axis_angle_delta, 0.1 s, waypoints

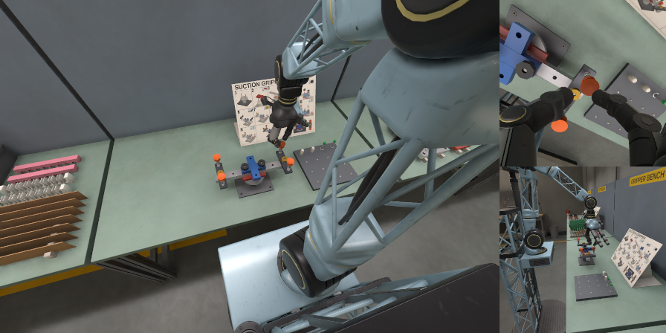R 482 -93 207, 1 -4 -100, 49 -87 4, 24, tips 0 -25 176, 30 123 158, 0 22 178, -30 123 158. Base. Head -17 54. Camera 10 182 755, 56 -17 -81, -29 -96 0

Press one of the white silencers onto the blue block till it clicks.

position: 0.9 -3.2 -0.1; rotation: -0.85 -0.20 -0.48 0.7; gripper: 2.4; thumb: 0.0 -0.1 0.0; index: 0.0 0.3 -0.2; ring: 0.0 0.3 -0.2
base: 0.0 0.0 0.0
